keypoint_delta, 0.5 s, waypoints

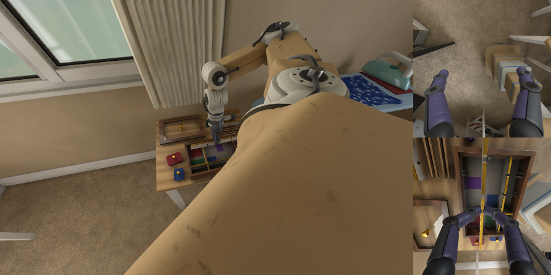R 41 535 378, 4 100 -6, 23 -6 -97, 0, tips 0 -8 145, 0 8 146. L -419 336 -155, 0 100 0, 53 0 85, 126, tips 0 75 146, 0 -74 147. Base. Head -58 54. Camera 655, 0 81 59, 100 0 0

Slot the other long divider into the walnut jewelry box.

R486525482501500497501500497t500520489i500470481 L500499500500501500500501500 B500500500 E500500
